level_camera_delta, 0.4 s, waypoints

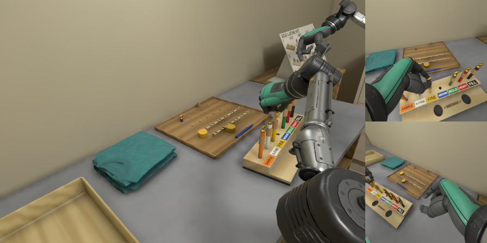R 468 258 924, -26 82 -51, -89 0 45, 11, tips 15 29 125, 15 65 126, 6 43 74, -10 41 66, -21 39 59. L 264 326 646, 29 86 42, 79 3 -61, 0, tips 16 -37 124, 17 -55 125, 7 -44 67, -10 -42 60, -21 -40 54. Base. Camera 489, -3 48 88, 100 7 0

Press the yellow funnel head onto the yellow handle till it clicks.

R500500500500500500499t500500500i499500499m500500500r500500499l500500500 L501502500499499501500t501496499i500504499m500500500r500500500l500500500 B500500500
